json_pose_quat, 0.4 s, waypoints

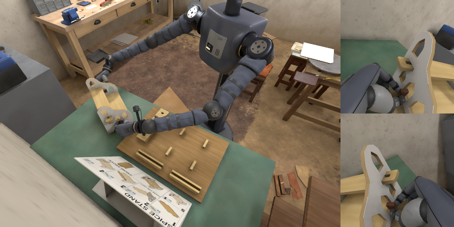R 681 -335 897, 13 85 -51, 99 -16 -2, 0, tips 15 38 124, 16 56 125, 6 45 63, -10 43 57, -21 40 53. L 703 -41 897, -2 -86 -50, -100 0 3, 0, tips 15 -37 124, 16 -56 126, 7 -44 67, -10 -40 59, -20 -38 55. Base. Camera 773 584 1653, -34 -53 -77, -83 55 -1
{"right": {"position": [0.681, -0.335, 0.897], "rotation": [0.328, -0.665, -0.560, -0.371], "gripper": 0.000, "thumb": [0.015, 0.038, 0.124], "index": [0.016, 0.056, 0.125], "middle": [0.006, 0.045, 0.063], "ring": [-0.010, 0.043, 0.057], "little": [-0.021, 0.040, 0.053]}, "left": {"position": [0.703, -0.041, 0.897], "rotation": [0.363, 0.617, -0.608, 0.342], "gripper": 0.000, "thumb": [0.015, -0.037, 0.124], "index": [0.016, -0.056, 0.126], "middle": [0.007, -0.044, 0.067], "ring": [-0.010, -0.040, 0.059], "little": [-0.020, -0.038, 0.055]}, "base": [0.000, 0.000, 0.000]}

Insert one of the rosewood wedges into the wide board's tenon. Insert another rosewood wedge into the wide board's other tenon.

{"right": {"position": [0.682, -0.335, 0.888], "rotation": [0.337, -0.670, -0.556, -0.360], "thumb": [0.016, 0.051, 0.119], "index": [0.018, 0.044, 0.120], "ring": [-0.010, 0.043, 0.056], "little": [-0.020, 0.039, 0.053]}, "left": {"position": [0.704, -0.042, 0.889], "rotation": [0.368, 0.621, -0.605, 0.335], "thumb": [0.017, -0.051, 0.119], "index": [0.019, -0.042, 0.119]}}
